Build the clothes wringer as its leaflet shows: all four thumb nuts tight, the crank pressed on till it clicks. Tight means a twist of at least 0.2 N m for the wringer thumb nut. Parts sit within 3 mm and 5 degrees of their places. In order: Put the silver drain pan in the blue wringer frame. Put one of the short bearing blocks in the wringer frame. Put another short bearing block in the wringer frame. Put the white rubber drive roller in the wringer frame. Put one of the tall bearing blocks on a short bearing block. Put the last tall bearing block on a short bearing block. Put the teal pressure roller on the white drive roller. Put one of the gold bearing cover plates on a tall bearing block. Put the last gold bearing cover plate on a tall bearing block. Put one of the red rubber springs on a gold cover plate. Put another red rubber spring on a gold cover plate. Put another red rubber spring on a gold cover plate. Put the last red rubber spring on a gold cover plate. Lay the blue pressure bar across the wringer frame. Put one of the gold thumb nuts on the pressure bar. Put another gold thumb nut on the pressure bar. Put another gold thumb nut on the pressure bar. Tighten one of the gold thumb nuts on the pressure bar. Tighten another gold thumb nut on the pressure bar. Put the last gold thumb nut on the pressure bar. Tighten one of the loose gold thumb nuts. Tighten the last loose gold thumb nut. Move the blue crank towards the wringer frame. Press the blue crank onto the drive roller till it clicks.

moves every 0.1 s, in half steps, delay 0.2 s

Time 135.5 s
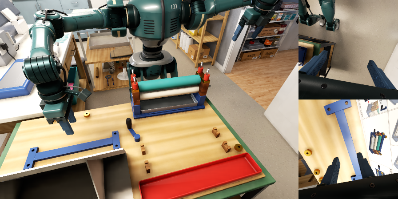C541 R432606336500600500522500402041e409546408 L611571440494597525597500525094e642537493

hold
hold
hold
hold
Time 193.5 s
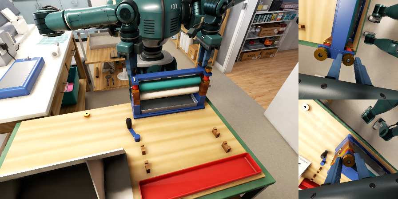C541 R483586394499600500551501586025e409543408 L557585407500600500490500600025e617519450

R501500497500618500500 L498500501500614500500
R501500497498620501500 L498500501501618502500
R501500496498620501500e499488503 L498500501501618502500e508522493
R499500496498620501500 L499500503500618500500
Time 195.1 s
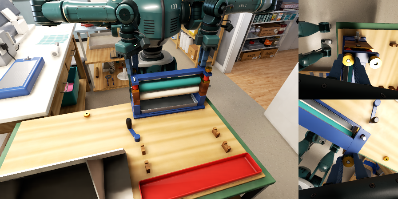C541 R483586394500600499426500433025e409535411 L556585407500600500483500401024e621537445

R501500502502620499500 L499500498500618500500
R501500502502620499500e503484503 L499500498500618500500e497512497
R501500502502618499500 L499500498498616501500
R503500503502618499500 L499500496498616501500
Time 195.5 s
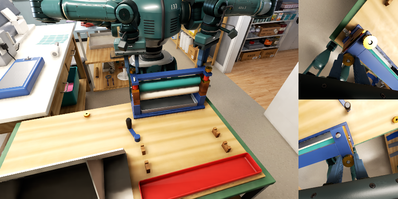C541 R483587394500600499401500515025e409531412 L556585408500600500414500450024e621540444

R503500503502618499500 L499500496498618501500e499512496
R505500502502618499500e504482505 L497500497498618501500
R505500502502620499500 L497500497498618501500
R505500502501610497500 L495500498498610501500
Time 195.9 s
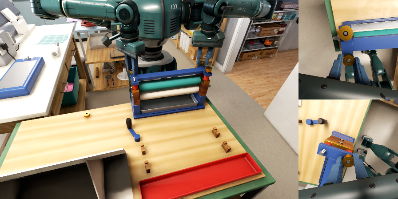C541 R482587394499600499448501585025e409529413 L557585408500600500406500533024e621543444

R504500501501568497500 L495500498498570501500
R506500500501526497500
hold
hold
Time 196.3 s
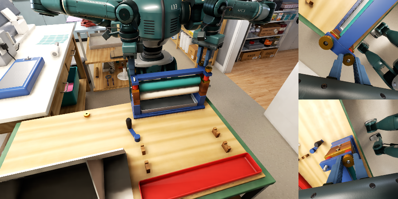C541 R482587394499600499498501600025e410527414 L557585407501600500435501576024e621545443

R506500500501474497515e502498499 L495500498499474503515
R506500500501444497509 L495500498499444503509
R502500499500414500500 L497500497501414502500e499482503
R498500501500394500500 L499500498500394500500
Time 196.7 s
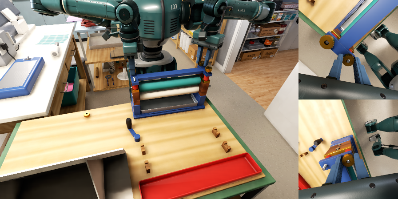C541 R483587394500600499479501598034e410527414 L556585407500600500422500562034e621545443

R500500500499386498500 L500500500500384500500
R500500500500384500500e497512497 L501500502500382500500
R500500500500384500500 L501500502500382500500
R500500500500386500500 L500500500500382500500e499482504
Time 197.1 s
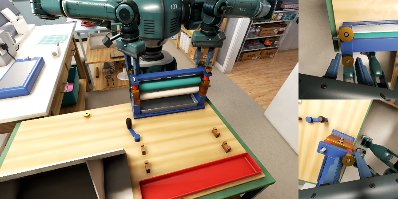C541 R483587394500600500415500552034e409530413 L556585407500600500401500485033e621541444

R500500500500384500500 L500500500500382500500
R500500500500384500500 L500500500500382500500
R500500500499384498500e497510499 L500500500500382500500e500482506
R497500499499384498500 L502500499500382500500
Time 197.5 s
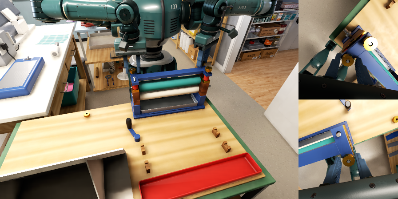C541 R483587394500600500405500470034e409533411 L556585407500600500448500415033e621538444

R498500501498384501500 L502500499500382500500
R500502500498384501500 L501500502500382500500e498480505
R500500500500384500500 L500500500500382500500
R498500501500382500500e499508498 L500500500500382500500
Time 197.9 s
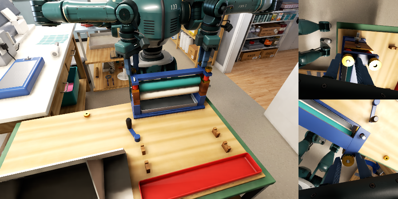C541 R483587394500600499460499409034e409536411 L557586407500600500531500405033e621535446

R500500500500384500500 L502502499500382500500
R500500500500392500500 L500500500500390500500
R500500500500432500500 L501500502500430500500e498484505
R500500500500474500500
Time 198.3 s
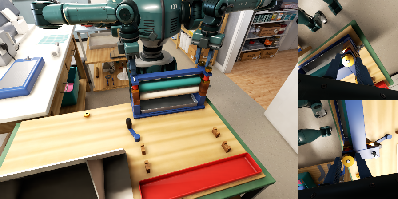C541 R483587394500600499541500409034e409538410 L557586407500600500592500460033e620531447

L500500500500496500500
hold
R500500500500504500479 L500500500500504500478
R500500500500526500500 L500500500500526500500
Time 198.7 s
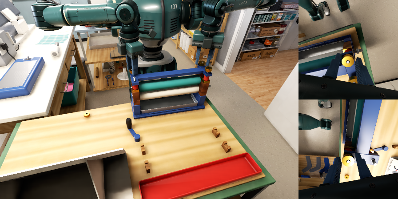C541 R483587394500600499551500414034e409538410 L557586407500600500596500472033e620530447

R500500500500552500500e501492502 L500500500500554500500
R500500500500580500500 L500500500500584500500
R500500500500602500500 L500500500500606500500
R500500500500612500500e499486504 L500500500500614500500e503516497
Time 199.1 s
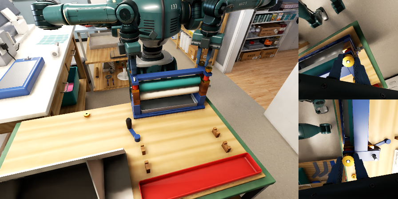C541 R483587394500600499518499402025e409537410 L556586407500600500579500439024e620532446

R502500499500614500500 L500500500500618500500
R502500499500614500500 L500500500500618500500
R502500499500612500500e499488504 L500498500500616500500e501514496
R502500499500612500500 L498498501500618500500
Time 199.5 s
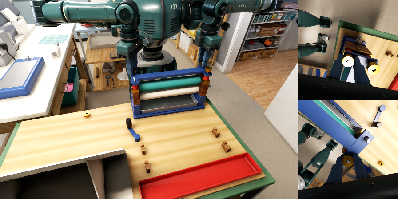C541 R483587394500600499439499420025e409535411 L557586407500600500506500400024e621536445

R502500499500612500500 L498498501500618500500
R502500499499612498500e499486504 L498498501500618500500e499512496
R502500499499612498500 L498498501500618500500
R502500499500614500500 L498498501500618500500
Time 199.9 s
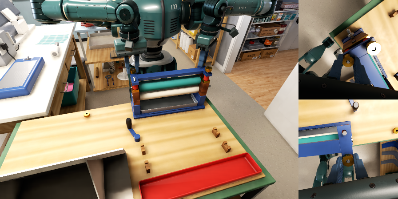C541 R483587394500600499400499490025e409532412 L557586407500600499428500431024e621539444

R502500499500614500500e502484506 L498498501500620500500e501510496
R502500499500614500500 L499498498500618500500
R502500499500608500500 L499500498500610500500
R502500499499570498500 L497500499500572500500
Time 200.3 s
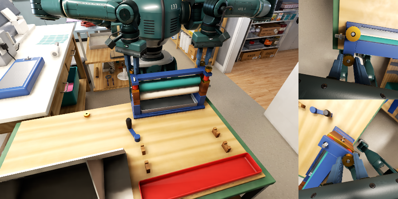C541 R483587394499600499425500566026e409529413 L557586407500600500400500509026e621542444

R501500497499526498500 L498500501500528500500
hold
hold
R499500498500528500500 L498500501500528500500
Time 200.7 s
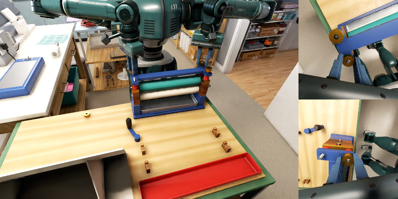C541 R483587394500600499449500586025e409529413 L557586407500600500408500540024e621544443

R499500498500554500500 L498500501500552500500e500500500
R500500500500558500500 L498500501500558500500
R502500499500548500500e503488503 L500500500500548500500
R500500500500536500500 L500500500500536500500
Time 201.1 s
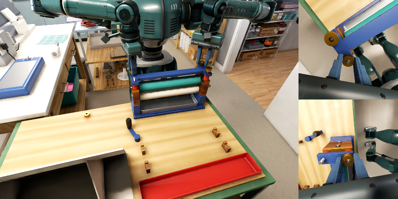C541 R483587394500600499475501597026e410528413 L556586407500600499423501563025e621544443

R500498500500524500500 L500500500500524500500
R500498500500512500500 L500500500500512500500
hold
hold
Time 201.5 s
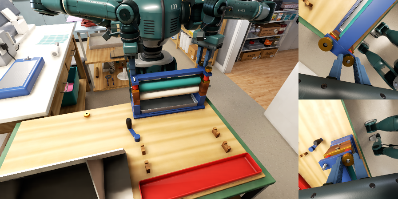C541 R483587394500600499493501600025e410526414 L556586407500600499436501577024e621545443

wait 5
R500498500500500500514 L500500500500500500515
R500498500500500500513 L500500500500500500511
hold
hold
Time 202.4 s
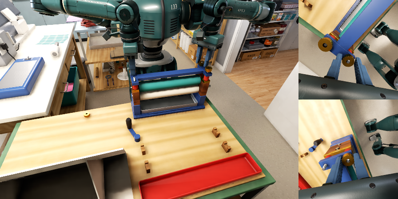C541 R483586394500600499494501600035e410526414 L556585407500600499436501577037e621545443

R494486500 L499488503
R484458497501502502500 L498466507
R456446488500502506500 L494448525
R416458476499504515500 L488446557
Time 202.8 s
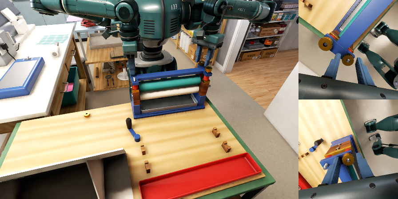C541 R482583394499600499494501600038e409525415 L556582408500600499436501577035e621543443

R388492469498504520500 L484454571e505468515
R383532468498504520500 L484464565e502470512
R397568472500504517500 L489476542e501478508
R414594477501504516500 L496490518503500501500e499492503
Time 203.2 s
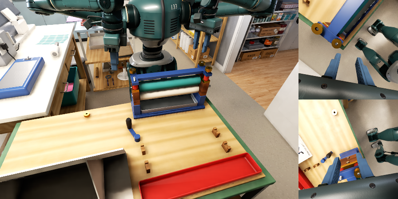C541 R461580388487599499497501600038e399530422 L553572420500600499436501577035e621537446

R423608480501504515500
R428610480498502513500e477540514
R428608480498502513500e482544510
R428608480498502513500e486548507
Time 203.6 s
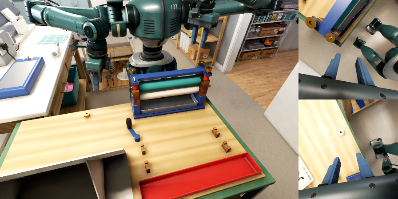C541 R443601383477597500500500600038e393539426 L553571423500600500436500577035e621536446

R435598482499502511500e487548506
R446580485499502509500e494536502
R465552491498502507500
R486524496
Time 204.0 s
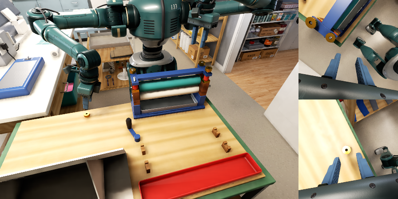C541 R430621379470595500501500600038e391549427 L553571423500600500436500577035e621536446

hold
hold
hold
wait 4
R499522498
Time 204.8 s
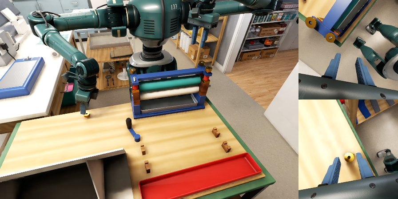C541 R428624379468595499502501600038e391550427 L553571423500600500436500577035e621536446

R501542497
R500544500e507520489
R500534500
R498518501
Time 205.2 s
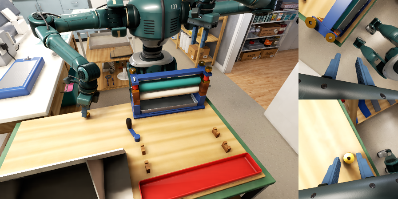C541 R428631378468595500502501600038e392552425 L553571423500600500436500577035e621536446

hold
R500500500
hold
R500500500500500500478
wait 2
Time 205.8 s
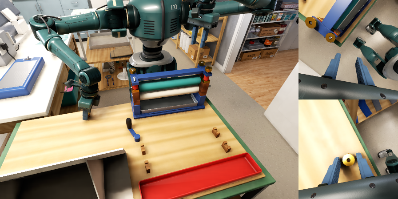C541 R428633378468595499502501600038e392553425 L553571423500600500436500577035e621536446

hold
hold
hold
R500494500
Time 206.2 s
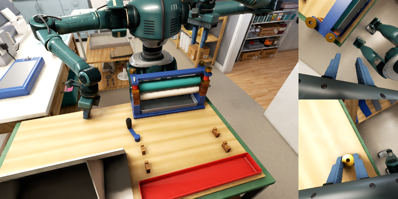C541 R428633378468595500502501600025e392553425 L553571423500600500436500577035e621536446

R500466500
R506434500500494500500
R528408501502474499500
R554398503502452499500
R577404503500430500500
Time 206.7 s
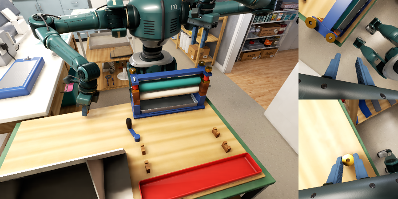C541 R429624378469595498498501600025e391550427 L553571423500600500436500577035e621536446

R592416502498416501500e522462478
R601422504500410500500e528462471
R603422505500408500500e531460473
R604424507500410500500
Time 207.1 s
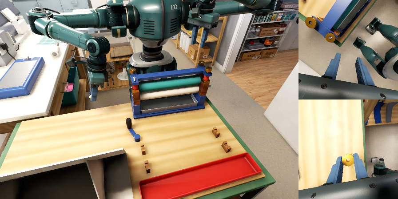C541 R446604379473595482447501585025e394543423 L553571423500600500436500577035e621536446

R604422507500410500500
R604422509500410500500
R602424507499412498500
R585436507499424498500
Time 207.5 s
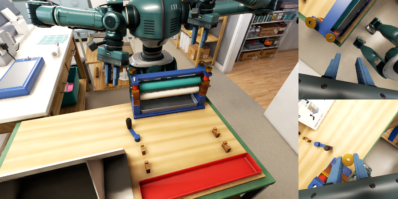C541 R468587381489595469405500533025e402535417 L553571423500600500436500577035e621536446

R566452507499442498500e525476487
R535474505500468500500e515480495
R513490500e504492499
hold
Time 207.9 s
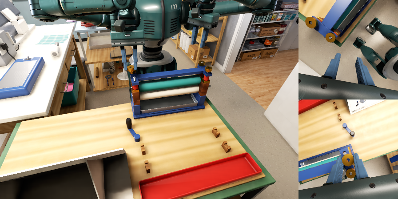C541 R485575383506595468401500483025e408530414 L553571423500600500436500577035e621536446

hold
R498500501500500500500
hold
R500512494
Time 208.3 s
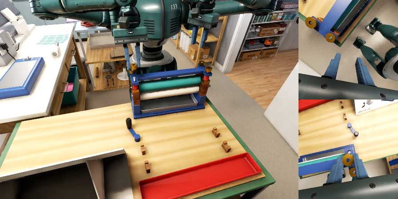C541 R486574382506595468402500481025e408530414 L553571423500600500436500577035e621536446

R500530483
R502538480
R502528489
R501518496
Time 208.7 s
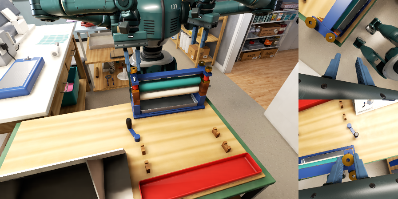C541 R486579380506595469402500481025e408532413 L553571423500600500436500577035e621536446

R500512500
R498516501
R500518500
R500518500
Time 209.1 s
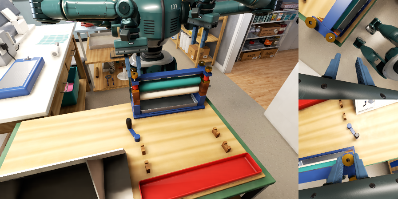C541 R486583379506595468402500481025e408533412 L553571423500600500436500577035e621536446

hold
hold
hold
R500502500502500499514 L500500500500500500503
R500502500502500499509
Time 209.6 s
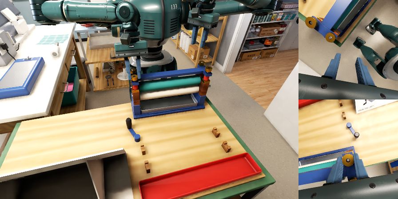C541 R486585379506595468402500481025e408534412 L553571423500600500436500577035e621536446

L500500500500500500495
hold
hold
hold
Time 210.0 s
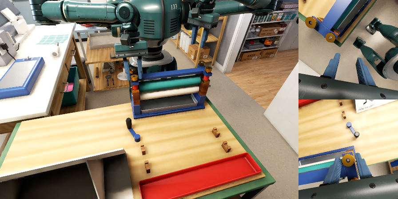C541 R486585379506595469402500481034e408534412 L553571423500600500436500577033e621536446

R500486500500494500500 L501500497500488500500
R502460499500484500500 L500502494500466500500
R503450501503464501500 L501502491500442500500
R505462502505436502500 L502504487500422500500e500484506
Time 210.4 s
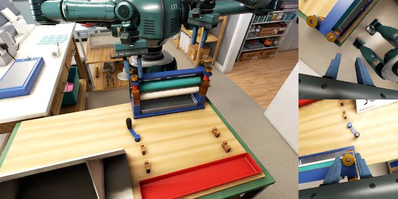C541 R486582379508595470403500476034e407534413 L553571422500600500428500570033e621536446

R505476502505416502500 L503504484500410500500e501480508
R505480502505410502500 L503504484500408500500e498482507
R503480503504410505500 L504502486500408500500e498484505
R502480506504408507500 L506502485500406500500e498484505
